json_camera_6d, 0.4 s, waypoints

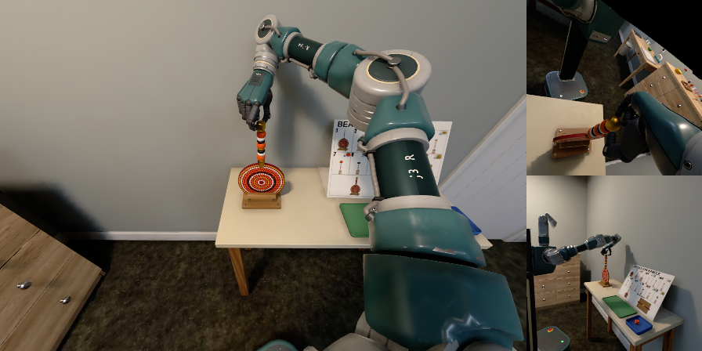R -9 -137 511, 1 75 66, -47 59 -66, 18, tips 17 24 107, 17 70 108, 6 44 74, -10 40 65, -21 40 58. Base. Head -25 42. Camera 555, 0 -74 -67
{"arm": {"position": [-0.009, -0.137, 0.511], "rotation": [0.880, 0.306, -0.363, -0.475, 0.585, -0.657], "gripper": 0.018, "thumb": [0.017, 0.024, 0.107], "index": [0.017, 0.070, 0.108], "middle": [0.006, 0.044, 0.074], "ring": [-0.010, 0.040, 0.065], "little": [-0.021, 0.040, 0.058]}, "base": [0.000, 0.000, 0.000], "head": [-0.437, 0.732]}

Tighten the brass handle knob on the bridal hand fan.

{"arm": {"position": [-0.009, -0.137, 0.510], "rotation": [0.878, 0.303, -0.370, -0.478, 0.588, -0.653], "gripper": 0.011, "thumb": [0.018, 0.029, 0.107], "index": [0.018, 0.065, 0.108], "middle": [0.006, 0.043, 0.074], "ring": [-0.010, 0.040, 0.066], "little": [-0.021, 0.039, 0.060]}, "base": [0.000, 0.000, 0.000], "head": [-0.435, 0.733]}
